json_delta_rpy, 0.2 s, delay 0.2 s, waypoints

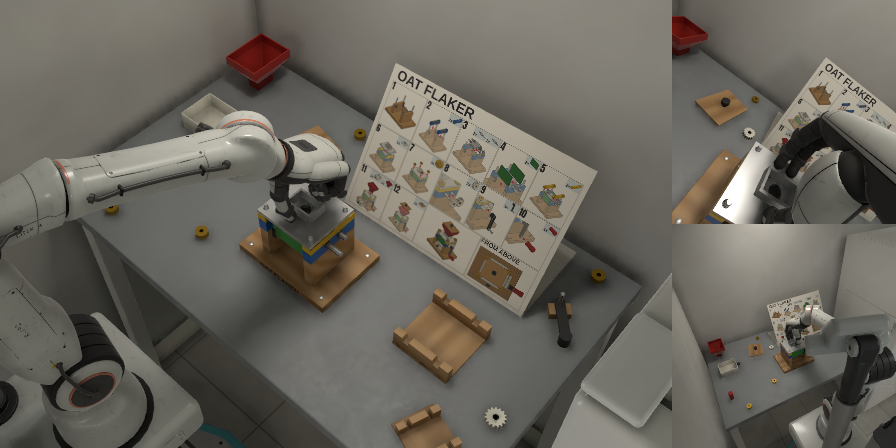R 526 -42 1008, 0 2 -100, 100 0 0, 52, tips 21 30 176, 34 103 178, 9 103 178, -14 58 94, -31 56 82. Base. Camera -110 -724 2101, 45 43 -78, 67 -74 -2

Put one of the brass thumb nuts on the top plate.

{"arm": {"position": {"x": -13.5, "y": 14.8, "z": 30.0}, "rotation": {"roll": -0.7, "pitch": 0.1, "yaw": -0.5}, "grip": 0.32, "thumb": {"thumb_x": 0.0, "thumb_y": 4.0, "thumb_z": 0.0}, "index": {"index_x": 0.0, "index_y": -5.0, "index_z": 0.0}, "middle": {"middle_x": 0.0, "middle_y": -5.0, "middle_z": 0.0}, "ring": {"ring_x": -0.1, "ring_y": -0.1, "ring_z": -0.2}, "little": {"little_x": 0.3, "little_y": 0.1, "little_z": 2.3}}, "base": {"forward": 0.1, "left": 0.6, "turn_left": 0.0}}
